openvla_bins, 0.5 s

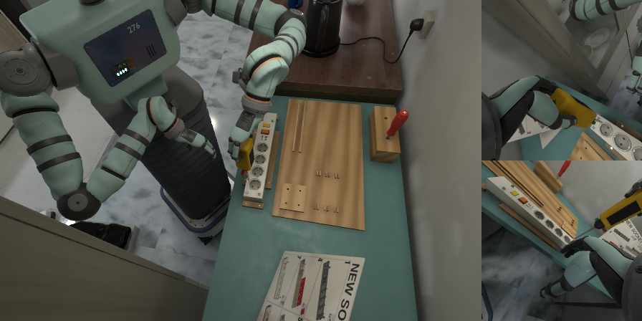R -126 -28 843, 9 50 86, 92 28 -27, 74, tips 12 -4 104, 18 83 105, 3 83 105. L 5 -31 650, 9 49 87, 53 -76 38, 37, tips 13 -14 105, 19 -65 106, 4 -63 105. Base. Camera 819, -9 -50 -86

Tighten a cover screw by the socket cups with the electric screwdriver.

128 128 128 128 128 128 235 128 128 128 128 128 128 128 128 128 124 150 128 128 131 132 71 129 128 128 128 128 128 128 128 128 128 128 128
